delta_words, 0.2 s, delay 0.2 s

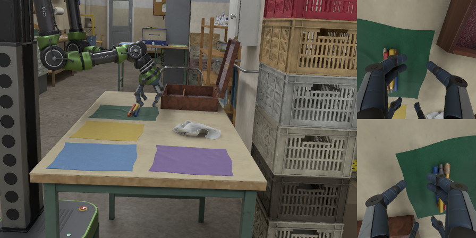R -123 370 1730, 0 100 0, -99 0 11, 41, tips 0 -29 145, 12 28 147, -12 29 147. L -120 370 1880, 0 100 0, 100 0 7, 39, tips 0 29 145, 12 -27 146, -12 -28 147. Base. Camera 1286, 1 25 97, 100 -5 0

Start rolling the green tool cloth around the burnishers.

R right 5 down 29 away 1 ccw 2 close 1t500499500i500500500m500501500 L right 5 down 28 away 1 cw 2 open 1t500500500i500500500m500501500 B500500500
